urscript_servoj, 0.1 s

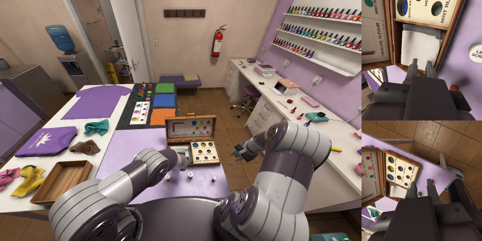R joints 38 -8 60 92 26 34 0, 349 -347 1019, 20 15 -97, -83 -49 -25, 28. L joints -42 7 92 55 -87 21 33, 421 -32 897, 54 0 -84, -84 2 -54, 24. Torso joints 786. Base. Camera 22 -7 1664, 70 -4 -71, -6 -100 0
servoj([0.6671, -0.1440, 1.0555, 1.6114, 0.4526, 0.5966, -0.0082]) # right
rq_move(179) # right
servoj([-0.7405, 0.1152, 1.5979, 0.9587, -1.5215, 0.3739, 0.5789]) # left
rq_move(190) # left
set_torso([0.786])
set_base([0.000, 0.000, 0.0000])

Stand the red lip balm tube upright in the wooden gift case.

servoj([0.6672, -0.1449, 1.0557, 1.6122, 0.4529, 0.5959, -0.0086]) # right
servoj([-0.7434, 0.0656, 1.4855, 1.1160, -1.4202, 0.3592, 0.4836]) # left
set_base([0.000, 0.000, -0.0002])
